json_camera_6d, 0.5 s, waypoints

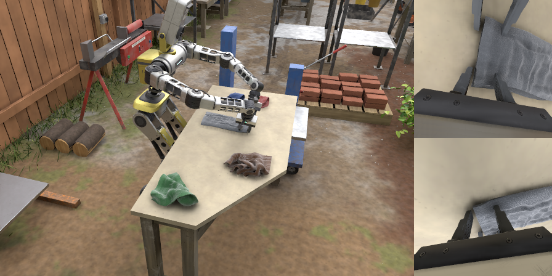R 216 -50 1910, -1 53 85, -96 -25 14, 44. L 243 -104 1990, -24 95 19, -94 -28 18, 44. Base. Camera 1803, 1 -83 -56
{"right": {"position": [0.216, -0.050, 1.910], "rotation": [-0.287, 0.812, -0.509, -0.958, -0.249, 0.143], "gripper": 0.044}, "left": {"position": [0.243, -0.104, 1.990], "rotation": [-0.225, 0.137, -0.965, -0.944, -0.276, 0.181], "gripper": 0.044}, "base": [0.000, 0.000, 0.000]}

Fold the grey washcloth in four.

{"right": {"position": [0.209, -0.050, 1.913], "rotation": [-0.287, 0.812, -0.509, -0.958, -0.249, 0.143], "gripper": 0.026}, "left": {"position": [0.235, -0.104, 1.994], "rotation": [-0.221, 0.137, -0.965, -0.943, -0.282, 0.176], "gripper": 0.026}, "base": [0.000, 0.000, 0.000]}
